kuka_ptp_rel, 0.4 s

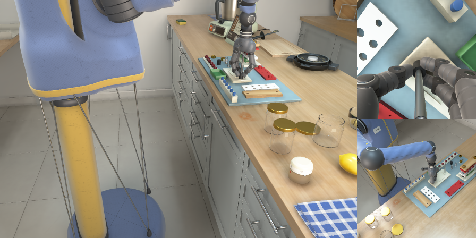R joints 108 27 -121 112 -64 7 58, 695 -93 981, 1 0 -100, -42 91 0, 8, tips 0 -15 176, 15 15 177, -15 15 178. Torso joints 776. Base. Camera -199 -1279 1518, 37 80 -48, 91 -42 0

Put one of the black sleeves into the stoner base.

PTP_REL {A1 0.07, A2 0.04, A3 0.04, A4 0.03, A5 -0.06, A6 0.07, A7 0.00}
GRIP(15.4)
SET_thumb({thumb_x 0.0, thumb_y -11.7, thumb_z 3.1})
SET_index({index_x 0.0, index_y 8.9, index_z 2.0})
SET_middle({middle_x 0.0, middle_y 10.3, middle_z 2.6})
